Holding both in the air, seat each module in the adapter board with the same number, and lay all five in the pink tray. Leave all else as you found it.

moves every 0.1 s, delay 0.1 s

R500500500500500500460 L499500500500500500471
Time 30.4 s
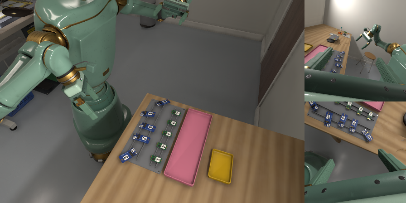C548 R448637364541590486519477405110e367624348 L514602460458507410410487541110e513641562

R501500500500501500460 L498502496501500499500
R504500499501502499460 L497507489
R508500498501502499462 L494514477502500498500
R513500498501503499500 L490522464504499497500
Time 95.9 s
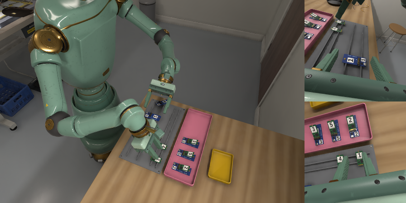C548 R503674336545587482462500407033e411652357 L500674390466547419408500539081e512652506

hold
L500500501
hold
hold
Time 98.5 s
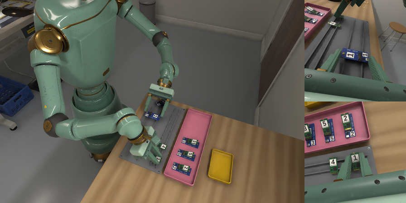C548 R504678336549585481463501407021e409654358 L500678390466547419408500539069e511653505

R511470526497495489500 L509476476499494500500
R516468538497493487500e501508506 L514478464500493500500
R518471546496492486500e505512510 L517483457500492500500
R518476546496493486500e506513511 L517488457500491500500
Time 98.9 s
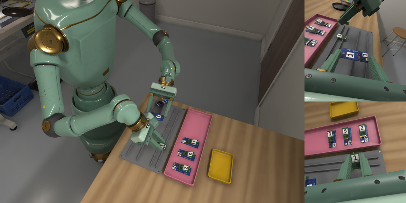C548 R509665348564575482471501404021e409656360 L505669378472547416405500531069e509646492

R514483536497494488500e503512510 L514492467499492500500
R509488524498495490500 L509495479499494499500
R504494512499497494500 L505498490
hold
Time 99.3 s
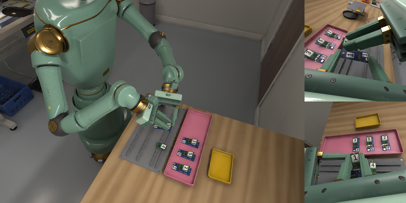C548 R515659362576563484479501402021e410660363 L510666365480546414402500522069e505642483

hold
hold
R499501500
R499504500
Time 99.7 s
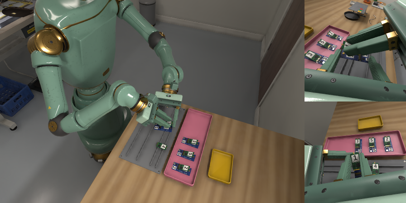C548 R515660362577562485480501402021e410660363 L510666365481546413402500522069e505642483

R499507500499500500500
R499507501
R499505501499501500500
R500503501
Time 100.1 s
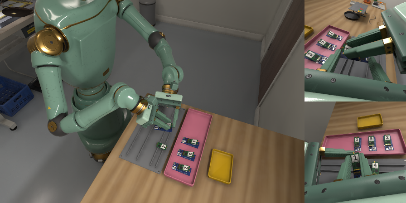C548 R514662362577562484479500402021e408661364 L510666365481546413402500522069e505642483

hold
R500500500
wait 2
R499500501
R498500502499499500500
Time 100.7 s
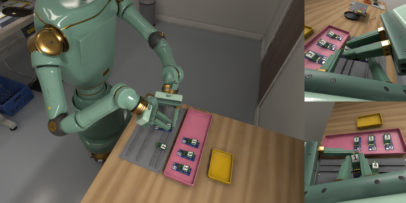C548 R515663362577562483479500402021e408662364 L510666365481546413402500522069e505642483

R497500502
R497501501500501501500
R496501501
R495502501 L501499500500499500500
